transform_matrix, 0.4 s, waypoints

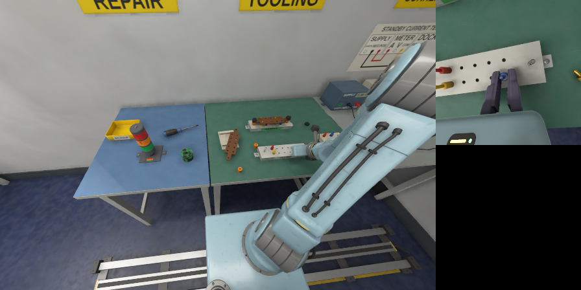R 404 -249 46, 65 1 -76, 1 -100 0, 12. Base. Camera 17 177 585, 64 -6 -77, -10 -100 0
matrix: 0.757 0.011 0.653 0.404 0.009 -1.000 0.006 -0.249 0.653 0.001 -0.757 0.046; gripper: 0.012
base: 0.000 0.000 0.000

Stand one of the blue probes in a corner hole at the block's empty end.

matrix: 0.758 0.011 0.652 0.404 0.009 -1.000 0.006 -0.249 0.652 0.002 -0.758 0.038; gripper: 0.002
